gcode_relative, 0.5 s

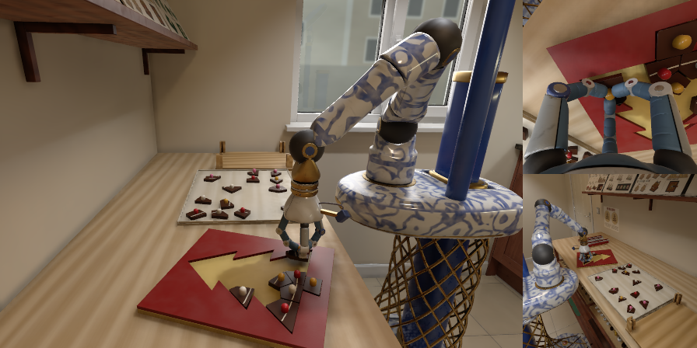R 389 285 32, -1 1 -100, 90 43 0, 9, tips 0 -12 132, 11 5 132, -11 7 132. Base. Camera 525 908 435, -6 -95 -32, -100 6 2

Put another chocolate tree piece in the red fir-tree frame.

G91 G1 X-1.5 Y-2.6 Z-8.8 A0.0 B0.0 C0.0 S0.0
M100 (index) 0.1 1.2 0.9
M100 (middle) 0.4 -0.8 -1.1
